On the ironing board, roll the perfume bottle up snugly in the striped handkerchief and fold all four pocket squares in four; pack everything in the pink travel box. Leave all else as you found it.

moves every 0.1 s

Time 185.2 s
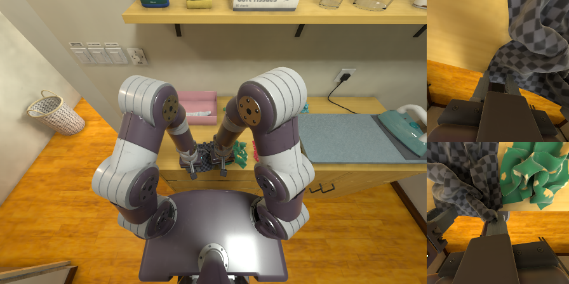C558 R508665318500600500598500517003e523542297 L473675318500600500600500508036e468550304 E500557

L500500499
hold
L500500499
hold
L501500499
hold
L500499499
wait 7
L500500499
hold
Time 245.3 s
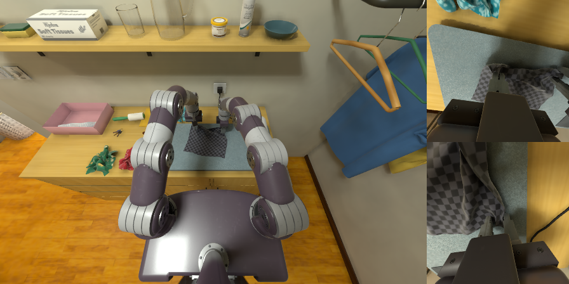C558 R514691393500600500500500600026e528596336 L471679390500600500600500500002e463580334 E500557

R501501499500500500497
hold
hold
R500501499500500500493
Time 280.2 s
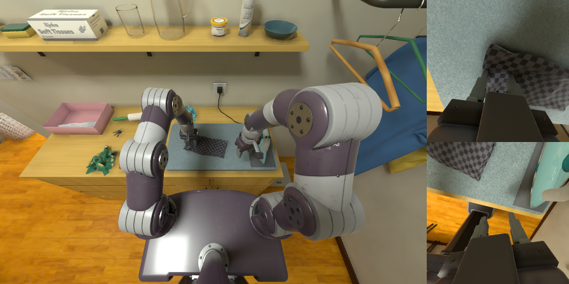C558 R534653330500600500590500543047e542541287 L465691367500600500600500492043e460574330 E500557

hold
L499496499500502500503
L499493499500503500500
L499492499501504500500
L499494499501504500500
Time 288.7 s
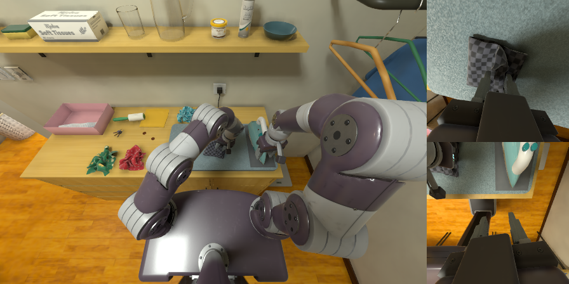C558 R553642322500600500599500517047e547536273 L508688357472596506593528478032e496580318 E500557

L507501497498501491530
L507501497498501491500
L508501497498500491500
L509501497498499490500
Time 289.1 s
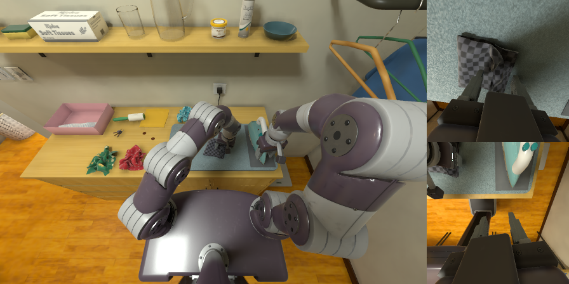C558 R553642322500600500599500517047e547536273 L512689356485599503596516477062e493579319 E500557

L510500497498500492500
L511499497499500495500
L513500496499500496500
L515500495499500496500
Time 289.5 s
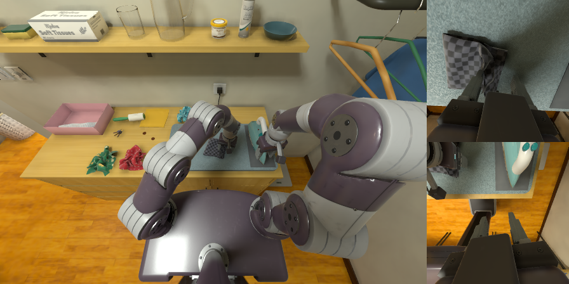C558 R553642321500600500599500517047e547536273 L517689355493600501597507477062e493579319 E500557

L515500495500500497500
L515500495500500497500
L513500496499500497500
L509500497499500497500
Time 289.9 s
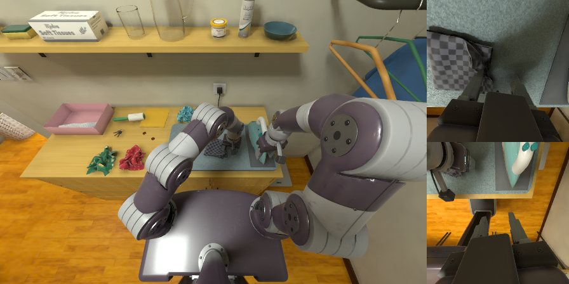C558 R553642322500600500599500517047e547536273 L524689354497600500597502477062e496580318 E500557

L504498498499500497494
L500494499
L496489500
L494483500
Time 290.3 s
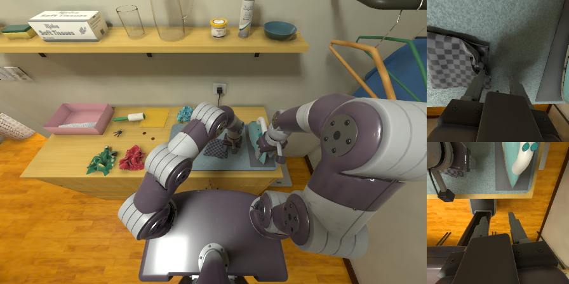C558 R553642321500600500599500517047e547536273 L524687354500600499597500477056e495578318 E500557

L491479500
L489475501
L490479501
L494489501
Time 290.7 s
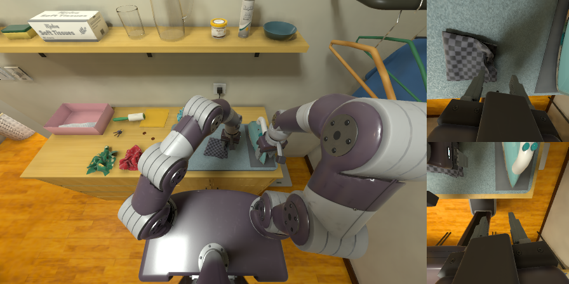C558 R553642322500600500599500517047e547536273 L521678355500600499597499477056e491571316 E500557

hold
hold
hold
L485500502501501500490
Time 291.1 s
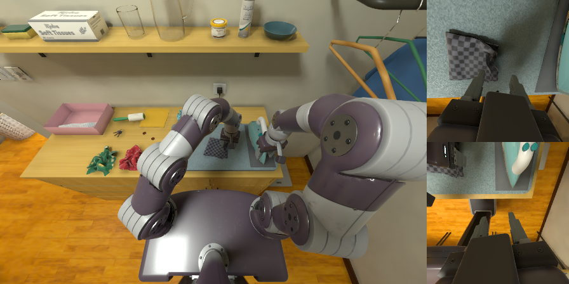C558 R553642322500600500599500517047e547536273 L520678355500600499597500477056e491571316 E500557

L472501506501502500500
L467502508
L469503508500502500500
L472504506
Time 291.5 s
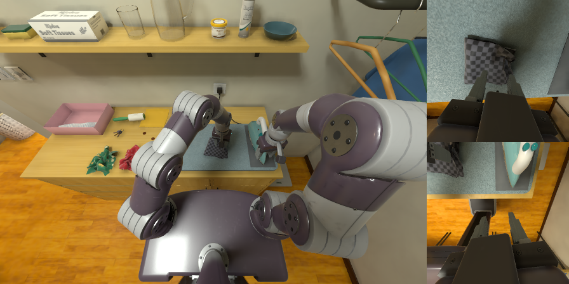C558 R553642322500600500599500517047e547536273 L508679358500600500597499474046e484569319 E500557

L475505505501502501500
L479504504501502501500
L481504504501502500500
L484506503
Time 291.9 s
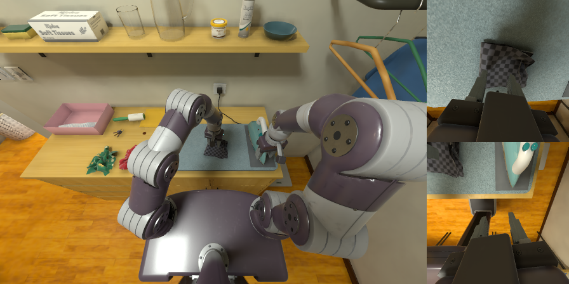C558 R553642321500600500599500517047e547536273 L499681361500600500596500471046e480570321 E500557

L485507502
L487508501
L489509501
L492510501
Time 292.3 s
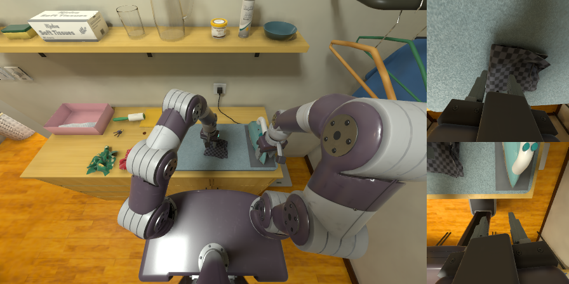C558 R553642321500600500599500517047e547536273 L494685362500600500596500471046e477572323 E500557

L494510500
L496506500
hold
hold
